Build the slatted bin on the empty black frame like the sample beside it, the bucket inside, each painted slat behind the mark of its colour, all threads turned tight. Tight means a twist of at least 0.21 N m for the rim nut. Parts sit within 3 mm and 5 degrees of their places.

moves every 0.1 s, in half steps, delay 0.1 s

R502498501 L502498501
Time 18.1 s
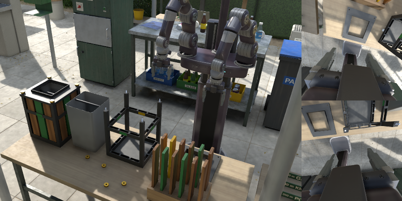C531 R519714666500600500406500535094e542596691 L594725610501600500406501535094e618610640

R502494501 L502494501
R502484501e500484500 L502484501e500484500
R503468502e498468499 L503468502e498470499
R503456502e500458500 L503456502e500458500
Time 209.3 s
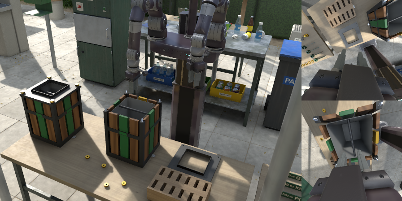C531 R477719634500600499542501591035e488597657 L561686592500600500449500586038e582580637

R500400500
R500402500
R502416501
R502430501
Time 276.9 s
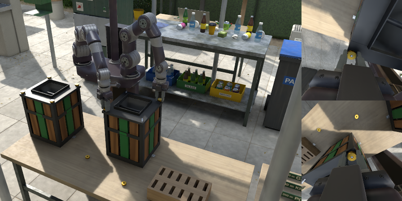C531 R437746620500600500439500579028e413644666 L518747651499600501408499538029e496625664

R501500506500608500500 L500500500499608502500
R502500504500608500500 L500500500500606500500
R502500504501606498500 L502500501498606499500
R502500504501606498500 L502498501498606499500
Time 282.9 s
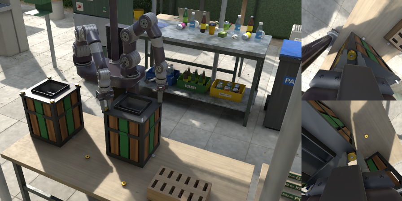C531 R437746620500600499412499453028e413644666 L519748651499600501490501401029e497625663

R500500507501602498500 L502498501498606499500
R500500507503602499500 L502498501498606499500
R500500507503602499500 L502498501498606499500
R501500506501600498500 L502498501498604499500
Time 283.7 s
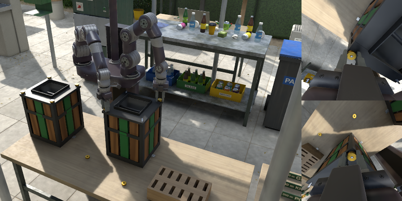C531 R437746620499600499449500586028e413644666 L518748650499600501401499511029e497625663

R502500504501600498500 L502498501498604499500
R502500504500594500500 L502498501498598499500
R501500503500560500500 L502498501500562500500
L502498501500524500500
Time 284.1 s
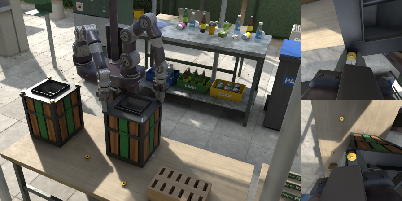C531 R437746620500600500520500598030e413644666 L518748651499600500436499576029e497625664

R499498504500504500500
hold
hold
R499498504500518500500 L500498500498520499500
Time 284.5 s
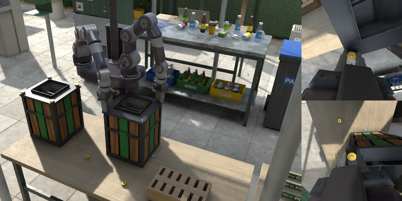C531 R437746620500600499529501596029e413644666 L519748651498600501443498582029e497625664

R499498504500534500500 L500498500498536499500
R498498506501526498500 L502498501499528497500
hold
L502498501500502500500
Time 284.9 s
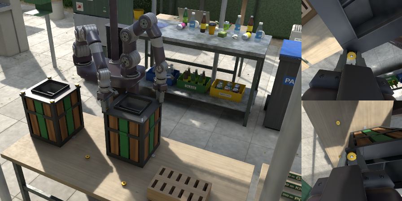C531 R437746620500600499544501590029e413644666 L518748651499600501458499591030e497625664

R498498506502500501500
hold
hold
R498498506502518501500 L502498501498518499500
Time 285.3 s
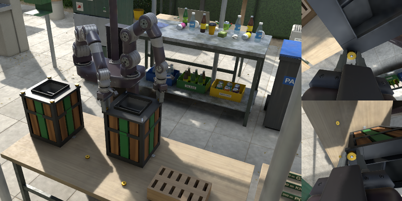C531 R437746620500600499545500589028e413644666 L518748651498600501459499591029e497625664

R498498506502534501500 L502498501498534499500
R499500504500526500500 L500498500498526499500
hold
L502498501500502500500
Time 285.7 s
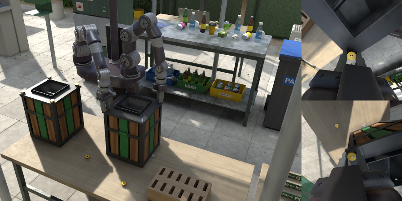C531 R437746620500600499558501581029e413644666 L518748651499600501473499596029e497625664

hold
hold
R499500504501520498500 L502498501500518500500
R499500504501536498500 L502498501498534499500
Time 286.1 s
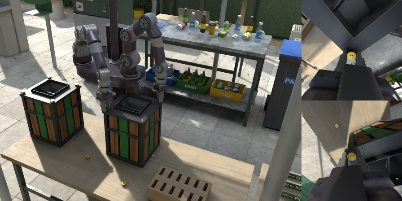C531 R437746620500600499559501581029e413644666 L518748651498600501475499597029e497625664

R499498504502528501500 L500498500498526499500
hold
L499498502500504500500
hold
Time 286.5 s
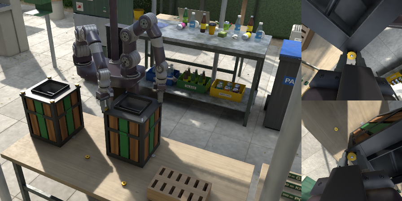C531 R437746620500600500572500569029e413644666 L519748651499600501490499600029e497625664

hold
L499498502500502500513
hold
hold
hold
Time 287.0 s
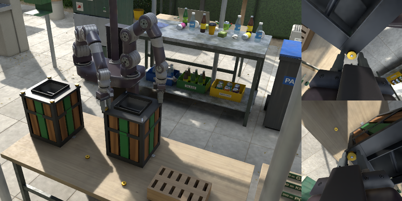C531 R437746620500600500572500569029e413644666 L519748650499600501491499600042e497625664

L499500502500494500500
L499498502500456500500
L499498502500418500500
L499498502500400500500
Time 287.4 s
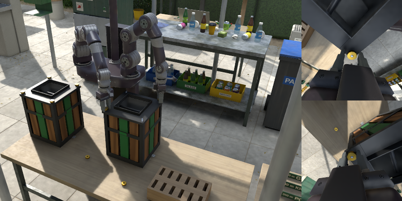C531 R437746620500600500572500569029e413644666 L519748650498600501478499597042e497625663

L499498504500398500500
L499498504501396498500
L499498502501396498500
L499498502500396500500
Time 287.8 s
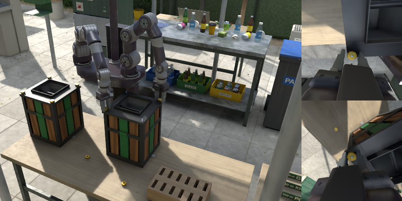C531 R437746620500600500572500569029e413644666 L519748650499600501416499554042e497625664

L499498502500396500500
L499498502500396500500
L499498502500398500500
L498498503500396500500
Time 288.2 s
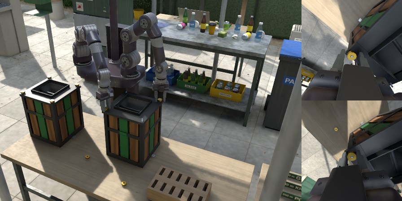C531 R437746620500600500572500569029e413644666 L519748650499600501402500479042e497625663

L498498503498396499500
L501498503498396499500
L501498503500398500500
L499498502499396502500
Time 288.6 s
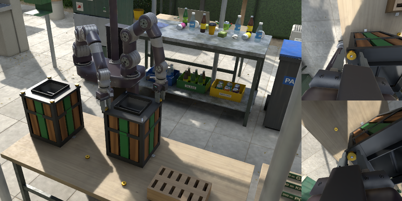C531 R437746620500600500572500569029e413644666 L519748650500600500446500416042e497625663

L499498502500404500500
L498498503500440500500
L498498503
hold
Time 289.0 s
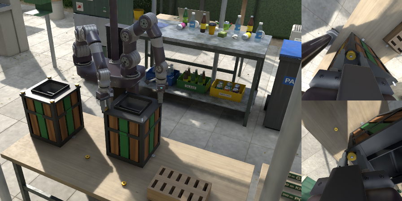C531 R437746620500600500572500569029e413644666 L519748650499600501508501400042e497625663

L499498502500500500460
L499498502500500500460
L499498502498500499470
hold
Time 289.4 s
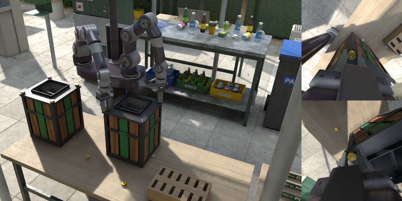C531 R437746620500600500572500569029e413644666 L519748651499600501509501400029e497625663

L502498501500508500500
L502498501500544500500
L500498500498582499500
L499498502498600499500
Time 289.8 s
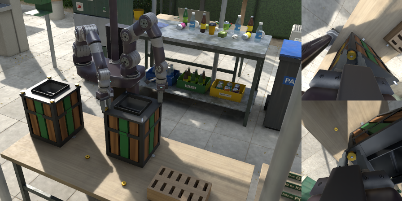C531 R437746620500600500572500569029e413644666 L519748651499600501496501400030e497625663

L499498502500602500500
L498498503500602500500
L498498503500602500500
L498498503500600500500
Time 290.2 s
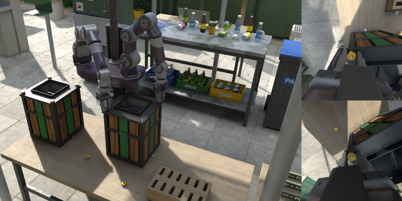C531 R437746620500600500572500569029e413644666 L519748650500600500429500430030e497625663

L501498503500600500500
L501498503500602500500
L501498503500600500500
L501498503500602500500
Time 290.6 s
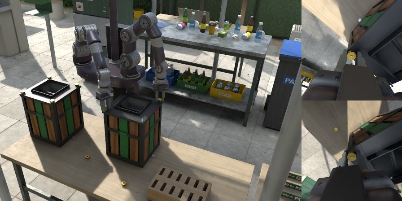C531 R437746620500600500572500569029e413644666 L518748650499600500400499498030e497625663

L502498501500602500500
L502498501500602500500
L502498501498604499500
L502498501497602501500
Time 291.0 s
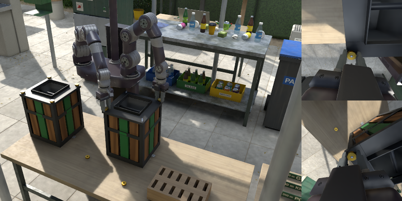C531 R437746620500600500572500569029e413644666 L518748650499600501426498568030e497625663

L502498501500594500500
L502498501500560500500
hold
L502498501498502499500
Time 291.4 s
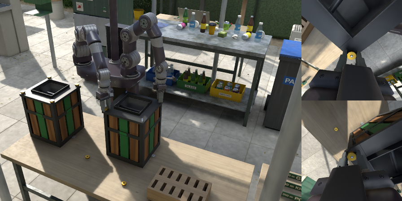C531 R437746620500600500572500569029e413644666 L518748651498600501481499598029e497625663

hold
hold
L502498501498518499500
L502498501498534499500
L500498500500526500500
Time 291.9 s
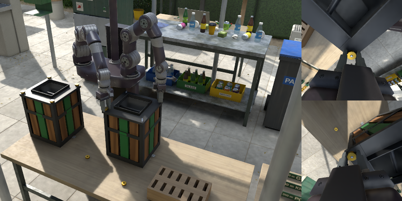C531 R437746620500600500572500569029e413644666 L519748651499600501487499599029e497625663

hold
hold
L500498500498520499500
L500498500498536499500
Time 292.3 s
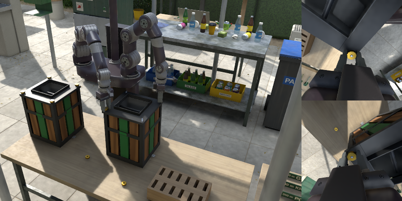C531 R437746620500600500572500569029e413644666 L519748651498600501499499600029e497625663

L499498502498526499500
L499498502500510500500
hold
hold
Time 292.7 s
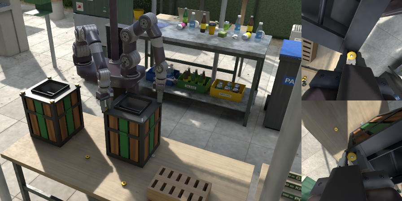C531 R437746620500600500572500569029e413644666 L519748650499600501516499599029e497625663

L499498502498518499500
L499498502498534499500
L499498502500526500500
hold
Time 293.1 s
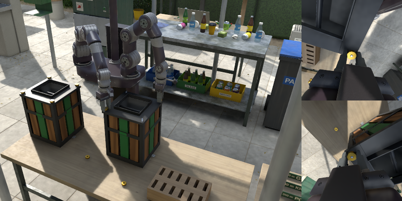C531 R437746620500600500572500569029e413644666 L519748650499600501529500596029e497625664

hold
L499498502500500500513
hold
hold
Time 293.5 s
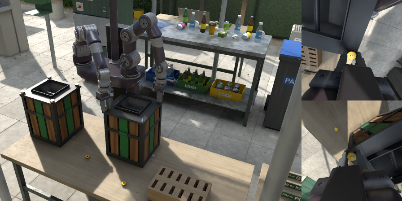C531 R437746620500600500572500569029e413644666 L519748650499600501533499594029e497625663

hold
L501498503500492500500
L501498503500456500500
L499498502500418500500
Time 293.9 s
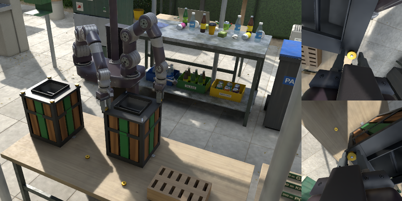C531 R437746620500600500572500569029e413644666 L519748650499600501531499595042e497625663

L499498502500400500500
L499498502498396499500
L499498502498398499500
L498498503500398500500
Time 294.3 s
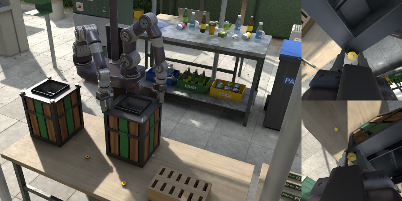C531 R437746620500600500572500569029e413644666 L519748650499600500462499593042e497625663

L499498504502396501500
L501500503500398500500
L499500502500396500500
L498498503500396500500
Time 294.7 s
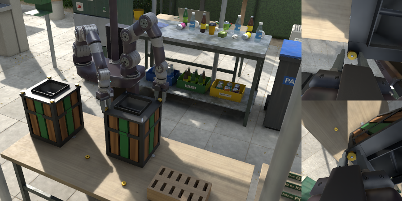C531 R437746620500600500572500569029e413644666 L519748650499600500408499539042e497625663

L498498503500398500500
L499498502500398500500
L499498502500396500500
L501498503498396499500
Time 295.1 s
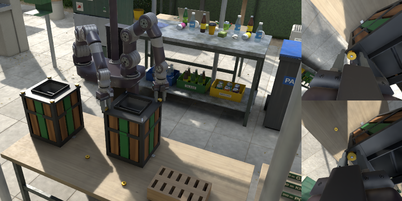C531 R437746620500600500572500569029e413644666 L519748650499600501407500463042e497625663

L501498503498398499500
L499498502499406502500
L499498502499442502500
L498498503500480500500
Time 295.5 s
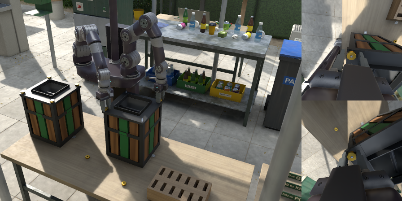C531 R437746620500600500572500569029e413644666 L519748650499600500459500409042e497625663

hold
L499498502500500500460
L501498503500500500460
L501498503500500500462
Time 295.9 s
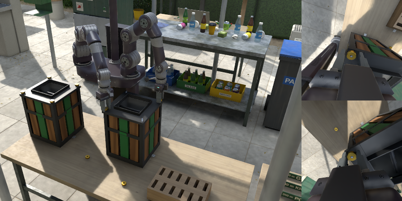C531 R437746620500600500572500569029e413644666 L519748650499600501468500405038e497625663

hold
L499498502498506499500
L499498502498536499500
L499498502500570500500
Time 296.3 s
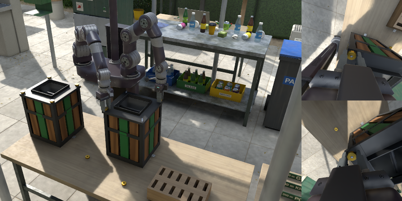C531 R437746620500600500572500569029e413644666 L519748650500600500466500406029e497625663

L499498502500586500500
L499500502500588500500
L499500502500586500500
L501498503500588500500
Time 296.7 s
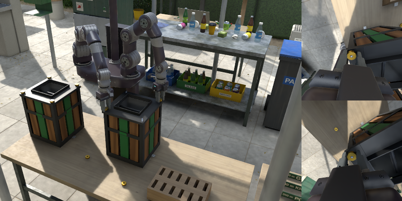C531 R437746620500600500572500569029e413644666 L519748650500600500420500440029e497625663

L499498504500588500500
L501498503500588500500
L501498503500588500500
L501498503498588499500
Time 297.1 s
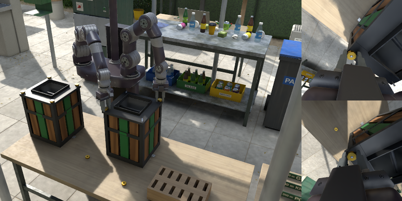C531 R437746620500600500572500569029e413644666 L518748650499600501400499501030e497625663

L502498504498588499500
L502498504500588500500
L502498501500588500500
L502498501500588500500
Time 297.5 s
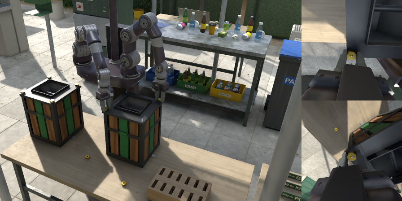C531 R437746620500600500572500569029e413644666 L518748651499600501422499562030e497625664

L502498501498588499500
L502498501498580499500
L502498501500552500500
hold
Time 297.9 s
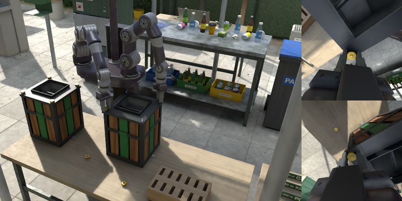C531 R437746620500600500572500569029e413644666 L519748651499600501474499597030e497625664

hold
hold
L500498500498506499500
L500498500498512499500
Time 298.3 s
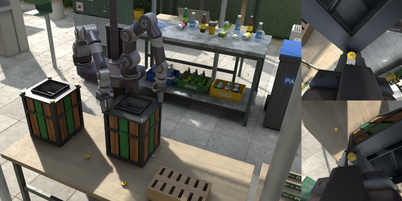C531 R437746620500600500572500569029e413644666 L519748651498600501483499598029e497625663

hold
hold
L500498500500510500500
L500498500500514500500
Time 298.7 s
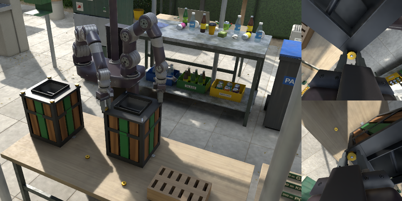C531 R437746620500600500572500569029e413644666 L519748651499600501487499599029e497625663

L502498501498510499500
hold
hold
R501494503 L500492500
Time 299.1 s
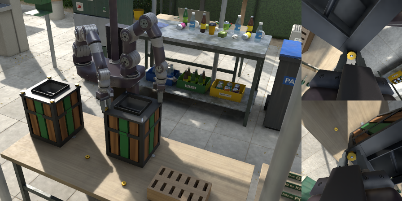C531 R437746620500600500572500569029e413644666 L519748651498600501494499600029e497625663

R501488503 L500488500
L500486500
hold
hold
